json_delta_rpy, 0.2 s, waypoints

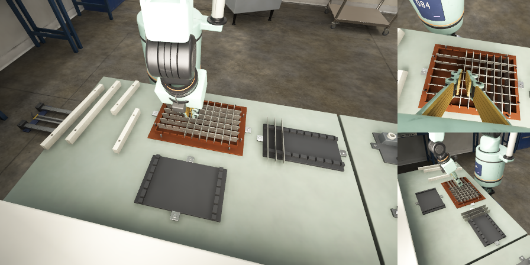R 424 193 51, -42 0 -91, 0 100 0, 13. Camera 909 310 581, -60 -10 -79, -20 98 3

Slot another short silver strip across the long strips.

{"arm": {"position": {"x": 0.2, "y": 1.6, "z": 14.0}}}
